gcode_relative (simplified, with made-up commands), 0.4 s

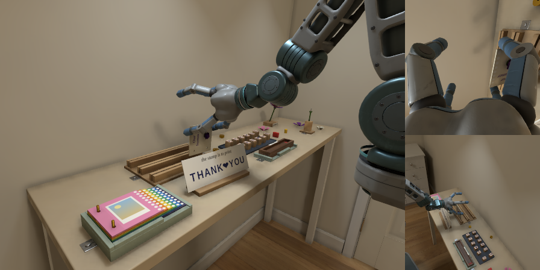R 686 -172 977, 92 -19 -34, -7 77 -64, 141, tips 0 -79 158, 81 0 157, 0 81 157, -78 0 158. Base. Camera 330 420 1106, 48 -83 -29, -86 -51 4

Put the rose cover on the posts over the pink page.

G91 G1 X-2.8 Y13.3 Z51.3 A13.6 B7.0 C-3.0 S125.7
M100 (index) -1.4 0.0 -0.3
M100 (middle) 0.0 -1.3 -0.2
